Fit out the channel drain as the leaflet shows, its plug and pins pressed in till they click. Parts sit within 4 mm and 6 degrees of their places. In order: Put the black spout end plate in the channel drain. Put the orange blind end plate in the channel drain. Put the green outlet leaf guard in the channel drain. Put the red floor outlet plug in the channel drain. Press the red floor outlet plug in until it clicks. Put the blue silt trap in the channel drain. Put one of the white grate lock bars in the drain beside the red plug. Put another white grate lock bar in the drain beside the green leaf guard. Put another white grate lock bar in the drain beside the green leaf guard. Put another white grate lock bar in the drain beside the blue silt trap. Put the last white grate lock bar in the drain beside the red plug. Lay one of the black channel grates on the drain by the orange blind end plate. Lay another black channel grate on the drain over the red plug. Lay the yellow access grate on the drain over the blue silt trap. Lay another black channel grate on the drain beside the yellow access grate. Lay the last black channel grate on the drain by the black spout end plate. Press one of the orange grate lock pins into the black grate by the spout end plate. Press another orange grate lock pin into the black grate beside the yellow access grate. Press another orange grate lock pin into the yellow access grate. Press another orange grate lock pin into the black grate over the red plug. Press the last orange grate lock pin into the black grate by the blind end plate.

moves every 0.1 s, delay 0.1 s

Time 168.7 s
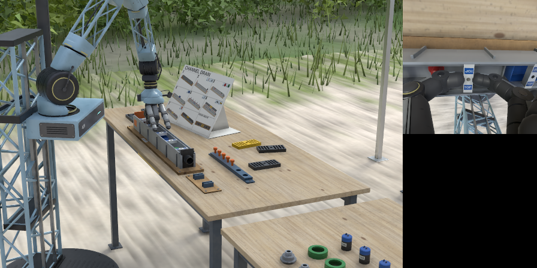C517 R441719968503599489538488408011t500479657i530626655m500514660r470622659e419550921

hold
Rr500508492
hold
Rm500494497r500506495
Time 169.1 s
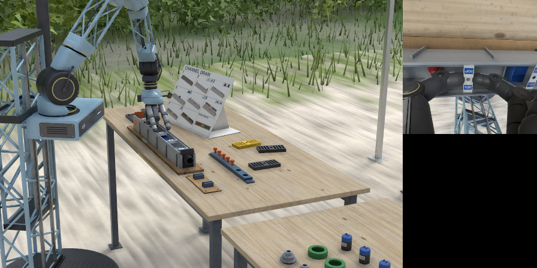C517 R441719969503599488538488408011t500479657i530626655m500514660r470624657e419550921

Rt500501500m500497499r500501500
Rt500499500m500500501r500496504
Rm500501500
hold
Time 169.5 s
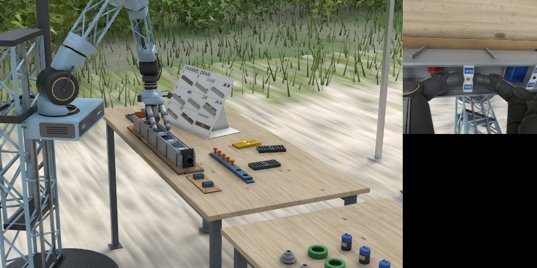C517 R441719969503599489538488408013t500478657i530626655m500515661r470625657e419550921

Rt500499500m500501499
R500499500t500497499m500502499
R500493500t500493500m500508499
R500484500t500491500i500499501m500511499r500501499
